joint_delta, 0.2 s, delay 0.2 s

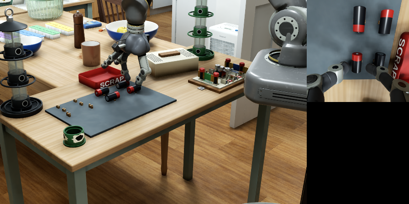R joints 17 34 15 110 -27 39 22, 592 -49 825, 8 -3 -100, 92 -39 8, 33, tips 0 -30 176, 30 125 157, 0 27 178, -30 125 157. Torso joints 701. Base. Camera -20 1280 1403, 34 -84 -42, -93 -37 1

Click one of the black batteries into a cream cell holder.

R481522480504496462535501t500500500i500500500m500501500r500500500 B500500500
